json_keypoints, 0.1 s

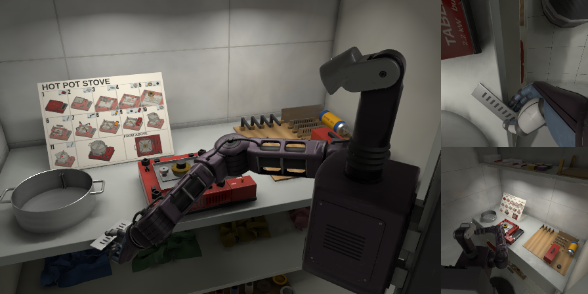R 578 157 3, 99 8 -14, -14 -1 -99, 22, tips 13 22 105, 20 56 105, 5 56 105, -8 34 56, -18 33 50. Base. Camera -28 599 643, 47 -75 -47, -84 -54 1
{"arm": {"points": [459.7, 147.2, 19.3, 581.0, 157.5, 23.4, 575.2, 157.1, -17.9], "thumb": [12.6, 22.0, 104.7], "index": [20.2, 56.5, 105.5], "middle": [5.1, 56.2, 104.9], "ring": [-8.4, 33.6, 55.6], "little": [-17.8, 32.9, 50.1]}, "base": [0.0, 0.0, 0.000]}

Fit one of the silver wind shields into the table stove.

{"arm": {"points": [459.5, 146.9, 19.7, 580.7, 157.4, 23.1, 575.2, 157.1, -16.4], "thumb": [12.7, 25.0, 104.7], "index": [20.2, 53.6, 105.5], "middle": [5.0, 54.3, 105.4], "ring": [-8.0, 33.8, 55.6], "little": [-17.6, 32.9, 50.5]}, "base": [0.0, 0.0, 0.001]}
